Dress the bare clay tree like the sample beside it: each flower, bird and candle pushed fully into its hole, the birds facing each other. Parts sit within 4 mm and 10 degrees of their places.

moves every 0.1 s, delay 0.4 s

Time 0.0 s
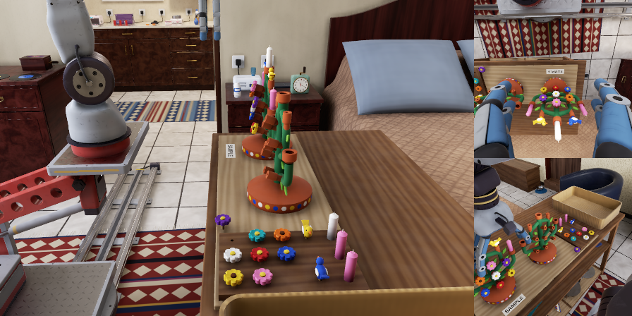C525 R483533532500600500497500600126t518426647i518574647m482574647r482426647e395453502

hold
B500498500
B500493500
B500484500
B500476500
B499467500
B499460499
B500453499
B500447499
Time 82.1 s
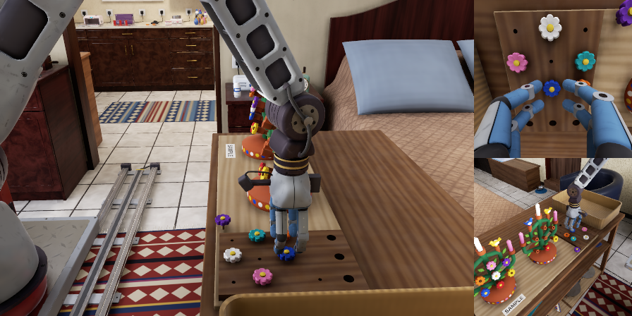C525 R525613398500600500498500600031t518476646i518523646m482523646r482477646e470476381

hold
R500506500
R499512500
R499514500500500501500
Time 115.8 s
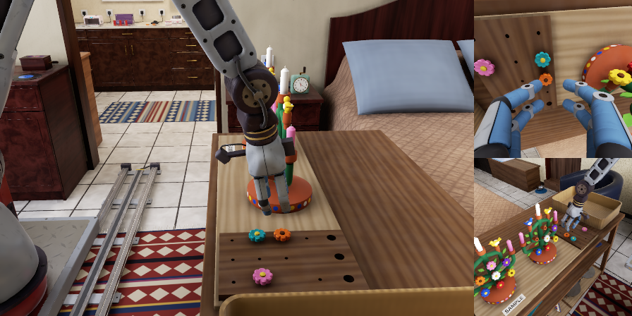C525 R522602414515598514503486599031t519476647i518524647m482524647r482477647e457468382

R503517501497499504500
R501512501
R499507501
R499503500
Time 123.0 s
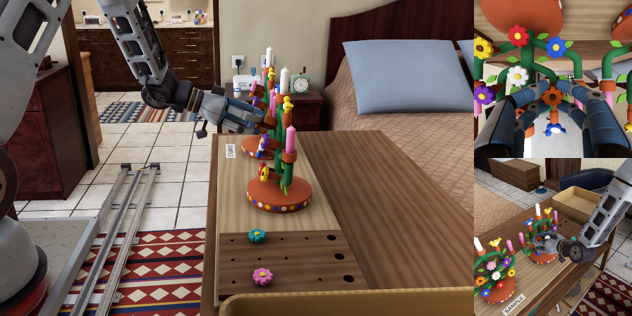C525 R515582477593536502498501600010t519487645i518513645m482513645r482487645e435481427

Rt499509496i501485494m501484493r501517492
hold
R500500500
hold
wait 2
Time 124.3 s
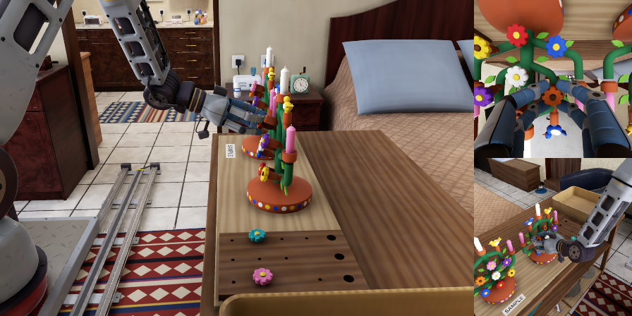C525 R516582477593536502498501600011t519486645i518514645m482514646r482485646e436482427

Rt499493500i500507500m500507500r500494500
Rt499491501i500509501m500509501r500492501
Rt499495501
R498499500t500498501i500503501m500503501r500497501
R490496500
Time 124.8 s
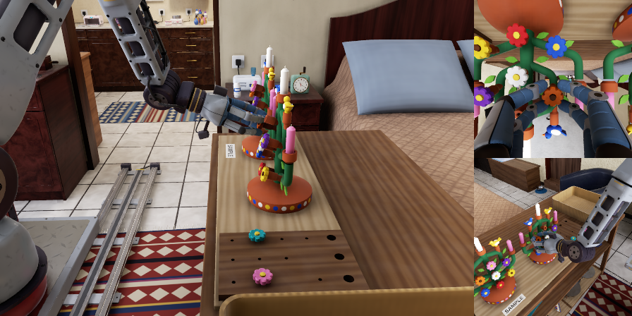C525 R516582477593536502498501600018t519482645i518517645m482517646r482483646e436482427

R481493495499499501500m500499500
R478492478499496504500
R481494460499493508500t500499500i500501500m500501500
R488497450501491512500m500501500
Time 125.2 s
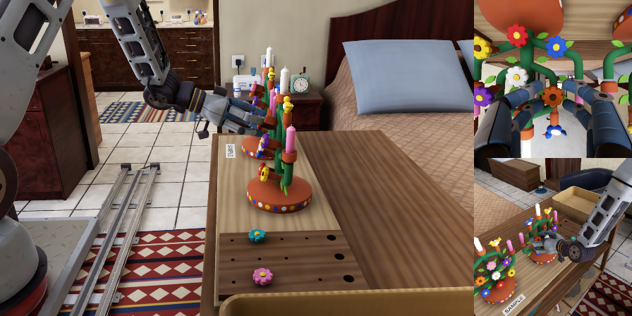C525 R515582477593536502498501600030t518477646i518523646m482523647r482477647e435481427

R494501450503490515500
R499504448505492517500
R501507447505494519500
R503510446505496520500
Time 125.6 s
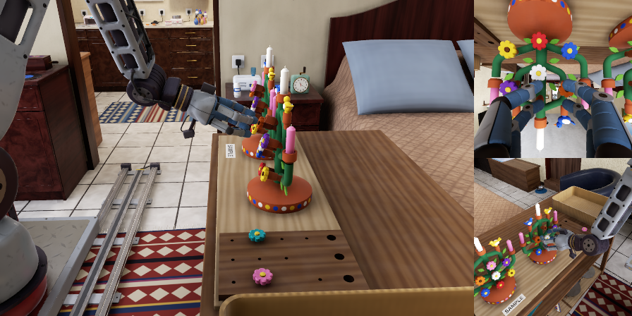C525 R507580464589545510489501599031t518477646i518523646m482523647r482477647e431470414

R504511446504498520500
R505513446503501520500
R506515448501502520500
R508517449500502520500
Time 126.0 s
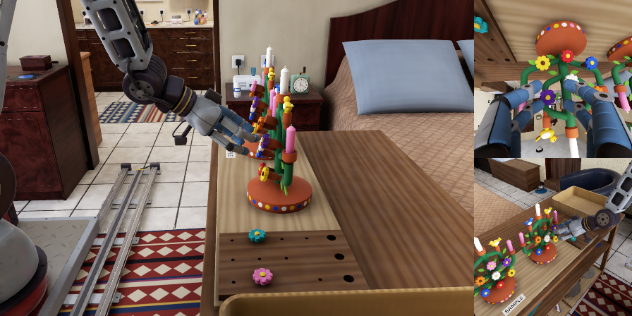C525 R507583443574564522480490598031t518476646i518524646m482524647r482477647e431461392

R507517454499503519500
R505513467498502513500
R503508483498501507500
R502505491499500504500
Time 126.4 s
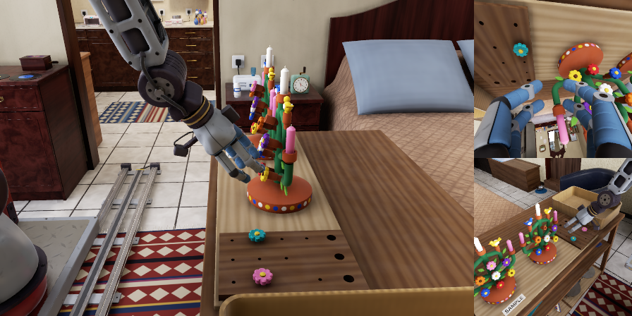C525 R509589422554581523486482597031t518476646i518524646m482524647r482477647e433458379

R501504494500500503500
R501504494500500503500
R502504492499501503500
R502504491499501503500
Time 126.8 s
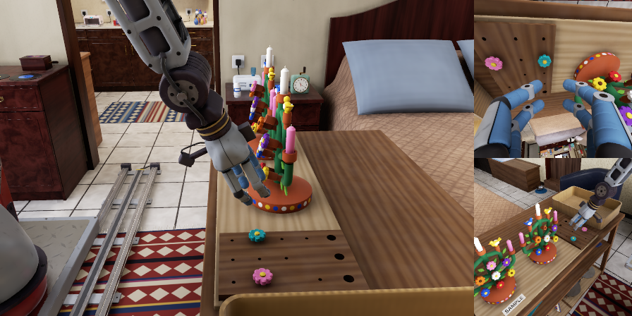C525 R510592413543588521490482598031t518476646i518524646m482524647r482477647e437458376

R501504491498501503500
R501504492498500504500
R501503492498500504500
R502503492498501504500
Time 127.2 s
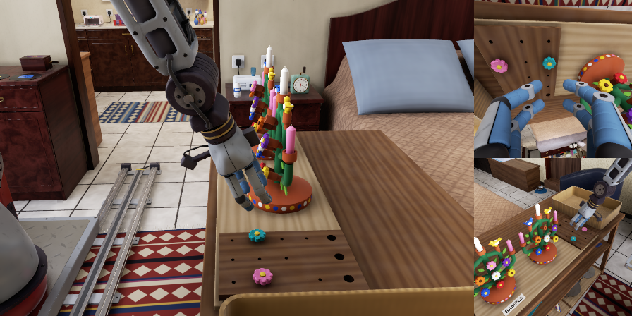C525 R510594409539590520491482598031t518476646i518524646m482524647r482477647e438459375

R503508483497501507500
R505515471495501513500
R505519463492501517500
R505520463490500518500
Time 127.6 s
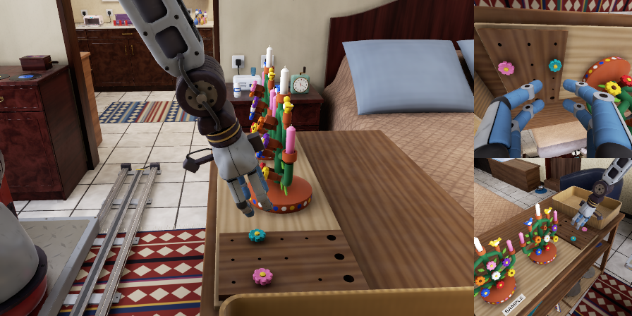C525 R510595406535592518493484598031t518476646i518524646m482524647r482477647e440459375

R504522465491500516500
R504525469492502514500
R502524478494502510500
R502521489496501506500
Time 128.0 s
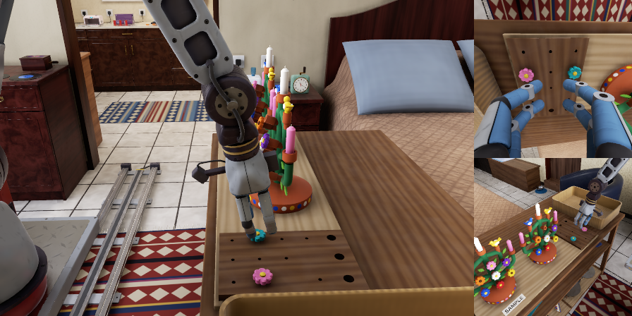C525 R512602393515599508496492600031t518476646i518524646m482524647r482477647e450463373

R500514496
R500510499
hold
hold
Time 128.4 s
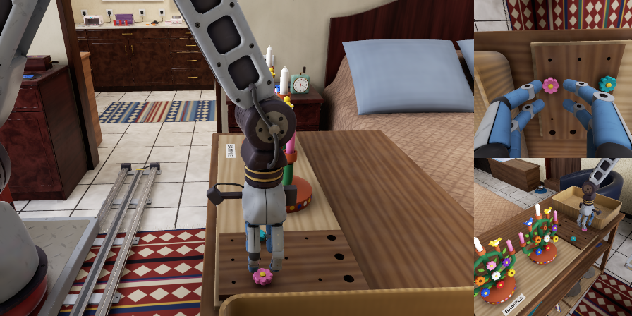C525 R512611383500600500498500600031t518476646i518524646m482524647r482477647e462469373

hold
hold
R500507501
R500513501501500500500
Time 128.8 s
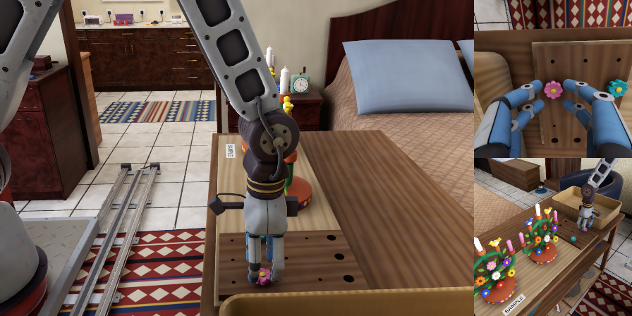C525 R512614383499600500498500600031t518476646i518524646m482524647r482477647e464471373

R500515500
R500510500
hold
R500501500
hold
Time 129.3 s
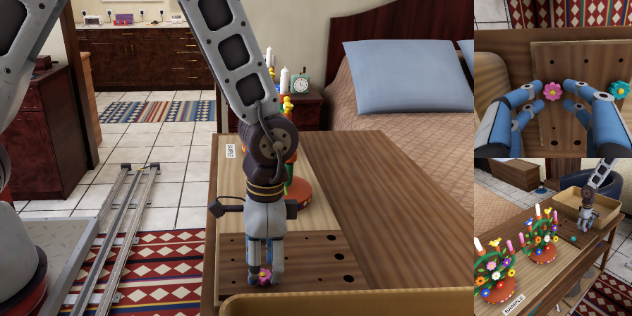C525 R512617383499600500498500600031t518476646i518524646m482524647r482477647e467473374

Rt500502500i500497500m500496500r500504500
Rt500506500i500493500m500493500r500507500
Rt500509500i500490500m500490500r500510500
Rt500511501i500489500m500489500r500505500
Rt500504501i500495500m500495500r500505500
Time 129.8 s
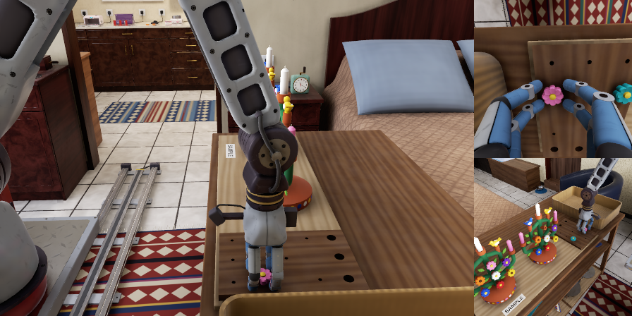C525 R512619383499600501498499600031t518476646i518524646m482524647r482477647e468473374

Rt500500499i500498499m500498499r500503499
Rt500504497i500492496m500491496r500511496
Rt500510495i500485493m500484493r500518492
Rt500513495i500481492m500480491r500522490
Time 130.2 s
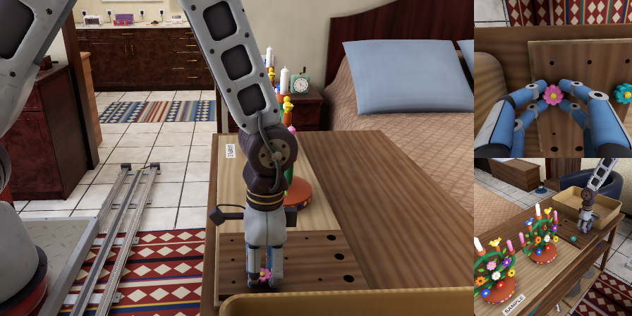C525 R512619383499600501498499600014t519485647i518515647m482515647r482484647e468473374

Rm500482492r500520491
R500498500
R500495500
R500489500
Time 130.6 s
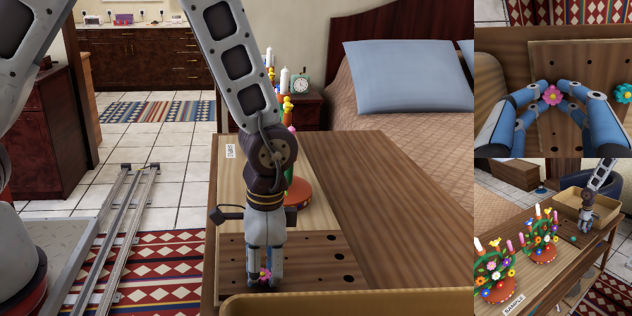C525 R512619383499600501498499600011t519486646i518513646m482513646r482487646e468473374

R500483500
R500483500
R500490500
hold
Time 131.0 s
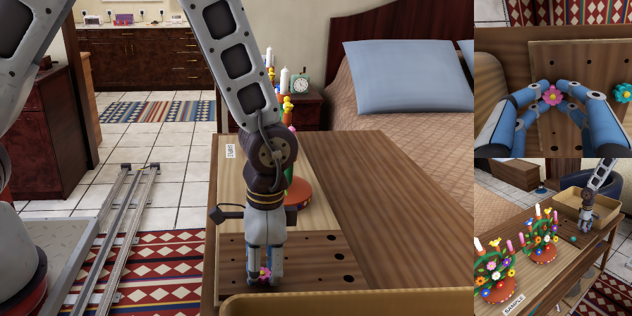C525 R512618383499600501498499600009t519487645i518513646m482512646r482487646e467472373

hold
R500493500
R500485500
R500481500
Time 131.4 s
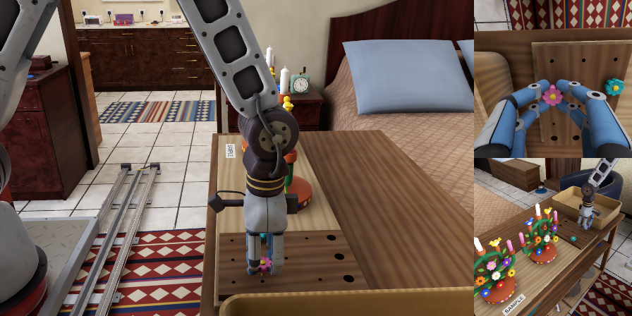C525 R512613383499600501498499600009t519487645i518513646m482512646r482487646e463470373

R500483500
R500489500
hold
hold
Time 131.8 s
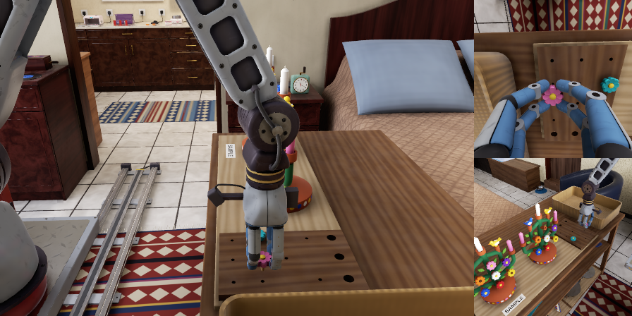C525 R512608383500600501498499600009t519487645i518513646m482512646r482487646e460468372

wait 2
R499496500e499496500
R499489500e497489500
R498480500e495482500
R498474500e492478500
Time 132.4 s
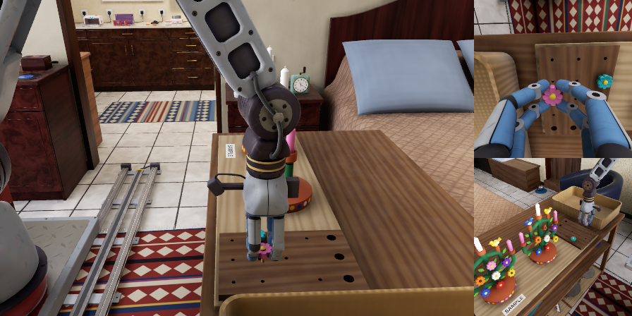C525 R512605383499600501498499600009t519487645i518513646m482512646r482487646e458466371

R499472500e491478499
R500476500e493480500
R500480500e496482500
R500479500e496482501
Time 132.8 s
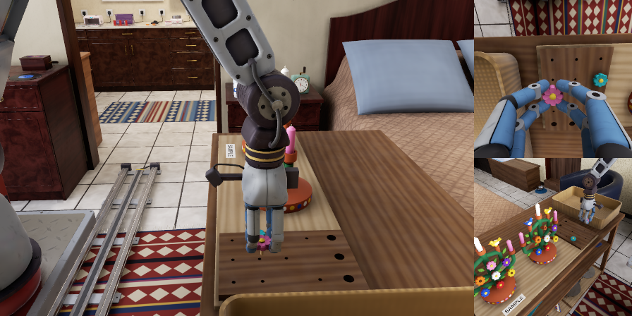C525 R511598383499600501498499600009t519487645i518513646m482512646r482487646e455460371

R501478500e495482500
R500479500e495483500
R501481501e497484501
R502486500e500486501
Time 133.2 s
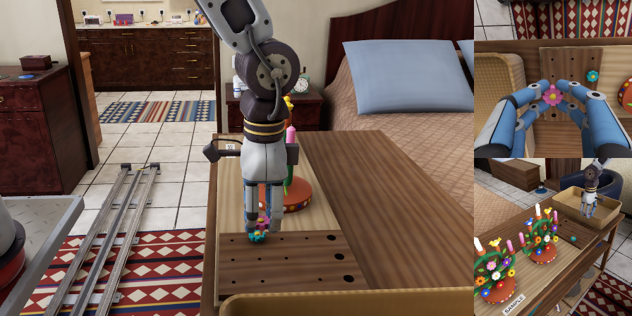C525 R511589383499600501498499600009t519487645i518513646m482512646r482487646e453452371

R503492500e502492501
hold
Rt499511495i501483493m501484493r501518492
Ri501483493m501484493r501518492
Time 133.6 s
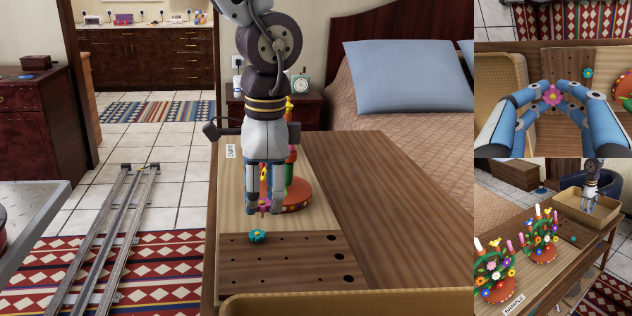C525 R511581383499600501498499600009t519487645i518513646m482512646r482487646e452446371

R500499500i501483493m501484493r501518492
Ri501483492m501483492r501518491
R500498504500500499500i501483492m501483492r501518491
R498493512502499497500i501483493m501484493r501518492
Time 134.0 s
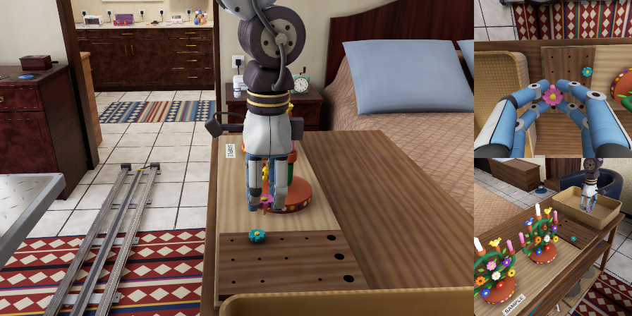C525 R512580383499600501498499600009t519487645i518513646m482512646r482487646e452446372

R497490522504498493500i501483493m501484493r501518492
R495491531507500489500i501483493m501484493r501518492
R494493536509502485500i501483492m501484492r501518492
R494494537510502483500i502483492m502483492r502518492
R494495538509502482500i502483492m502484492r502518492
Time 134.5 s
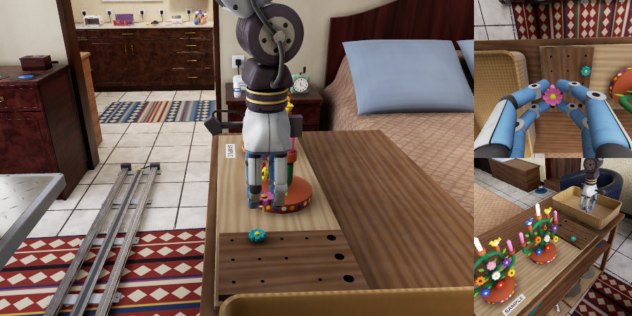C525 R512579386502600502497498600009t519487645i518513646m482512646r482488646e449444373

R494495539507502481500i502483493m502484493r502518492
R494495538506502483500i502483493m502484493r502518492
R495496531504501486500i502483493m502484493r502518492
R497497524502501489500i502483493m502484493r502518492
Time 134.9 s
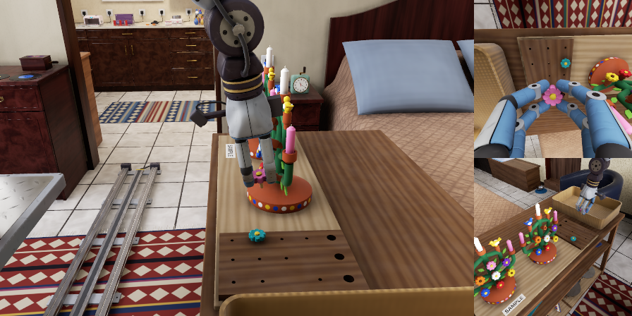C525 R511576401523596513497487599009t519487645i518513646m482512646r482488646e441440376

R497496522500501490500i502483493m502484493r502518492
R497496525500501489500i502483492m502484493r502518492
R496497532500500486500i502483492m502484493r502518492
R495497539499500482500i502483492m502484493r502518492
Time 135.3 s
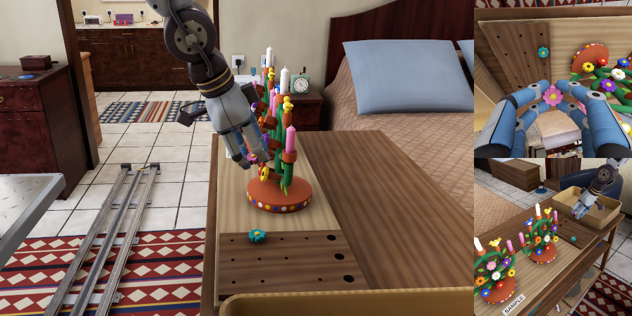C525 R509575414544588519496481598009t519488645i518513646m482512646r482488646e437439382

R495497542497501480500i502483493m502484493r502518492
R495497542496501480500i502483493m502484493r502518492
R496497540495502480500t498511495i502483493m502484493r502518492
R497498539494503480500i502483492m502484493r502518492
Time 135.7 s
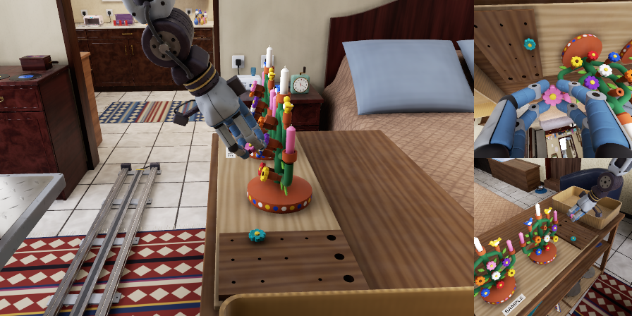C525 R508573426559579518494482598009t519487645i518513646m482512646r482488646e435441391

R497499538494504481500i502483492m502484493r502518492
R497499537495504482500t499511495i502483493m502484493r502518493
R498498537497504483500i502483493m502484493r502518492
R500500534498503486500i502483493m502484493r502518492
